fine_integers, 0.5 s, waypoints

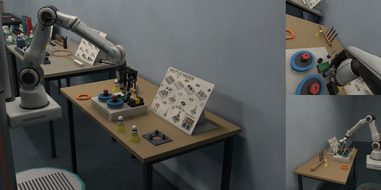R 576 -152 148, 3 -1 -100, 79 61 2, 21, tips 21 45 177, 34 87 178, 9 87 178, -14 60 82, -31 58 74. Base. Camera -409 -1990 875, 49 80 -35, 86 -52 0
57562,-15185,14793,13802,27883,91,2056,2118,4534,17654,3432,8696,17846,926,8744,17796,-1415,6049,8172,-3102,5816,7416,0,0,0

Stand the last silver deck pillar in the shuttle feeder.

57585,-15103,16374,13812,27907,138,2785,2126,4218,17654,3433,9103,17851,925,9094,17806,-1407,5764,9284,-3010,5632,8199,-3,5,0
